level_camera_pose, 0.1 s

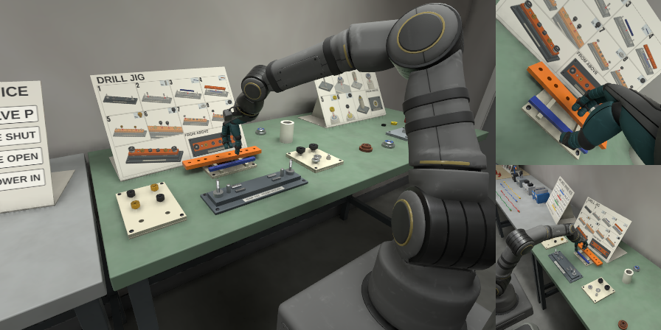R -42 289 700, 0 100 -1, -52 1 85, 37, tips 12 15 105, 20 64 105, 5 64 105. Base. Camera 369, 0 44 90, 100 0 0
R490572425500600499448501585037t500500500i500500500m500500500 B500500500

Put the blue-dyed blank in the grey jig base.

R489578428500600500448500585037
